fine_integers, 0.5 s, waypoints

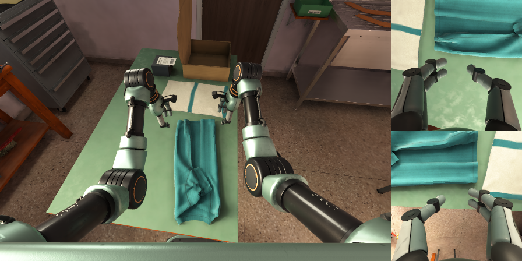R 618 -117 151, 9 20 -98, 100 0 9, 43, tips 0 -31 146, 12 29 147, -12 29 147. L 598 121 151, 13 -23 -96, -99 -6 -12, 37, tips 0 28 145, 12 -26 146, -12 -27 146. Base. Head 0 54. Camera 128 0 729, 58 0 -81, 0 -100 0
61763,-11672,15075,-21464,-21655,-3080,4303,0,-3069,14559,1152,2945,14658,-1151,2943,14680,59818,12106,15144,21943,-21053,3904,3726,0,2784,14520,1152,-2649,14644,-1152,-2656,14647,0,0,0,10,9487

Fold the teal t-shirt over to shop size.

67958,-7216,16597,-21454,-21011,-3353,4130,0,-2953,14559,1152,2872,14658,-1152,2779,14679,67879,6739,16769,21308,-21117,3319,3890,0,2879,14520,1151,-2798,14646,-1152,-2823,14649,-20,-2,-1,7,9487
